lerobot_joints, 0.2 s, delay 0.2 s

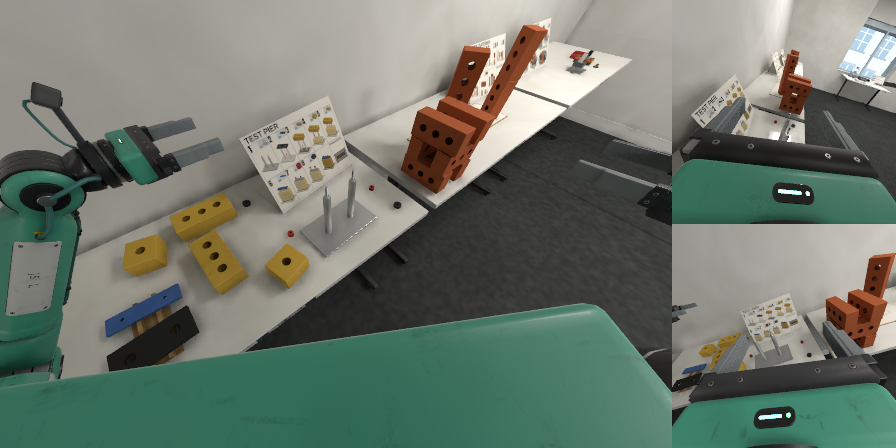R joints 105 136 -84 143 -50 32 -27, 342 -428 480, 90 42 -15, 41 -91 -8, 110. L joints 25 46 -4 134 -101 50 1, 522 184 458, 60 -79 -8, -79 -61 8, 110. Torso joints 632. Base. Camera 125 -10 684, 59 -8 -80, -13 -99 0
{"right_j1.pos": 104.8, "right_j2.pos": 136.0, "right_j3.pos": -83.8, "right_j4.pos": 143.4, "right_j5.pos": -50.0, "right_j6.pos": 31.9, "right_j7.pos": -27.0, "right_grip.pos": 100, "left_j1.pos": 25.2, "left_j2.pos": 45.6, "left_j3.pos": -3.7, "left_j4.pos": 133.6, "left_j5.pos": -100.8, "left_j6.pos": 50.5, "left_j7.pos": 1.1, "left_grip.pos": 100, "t1.pos": 631.8, "forward.pos": 0.0, "left.pos": 0.0, "turn_left.pos": 0.0}

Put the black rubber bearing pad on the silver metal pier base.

{"right_j1.pos": 104.9, "right_j2.pos": 136.1, "right_j3.pos": -83.7, "right_j4.pos": 143.4, "right_j5.pos": -49.9, "right_j6.pos": 32.0, "right_j7.pos": -27.0, "right_grip.pos": 100, "left_j1.pos": 17.0, "left_j2.pos": 48.4, "left_j3.pos": 1.8, "left_j4.pos": 135.1, "left_j5.pos": -95.6, "left_j6.pos": 49.5, "left_j7.pos": -4.4, "left_grip.pos": 100, "t1.pos": 631.8, "forward.pos": 0.0, "left.pos": 0.0, "turn_left.pos": 0.0}
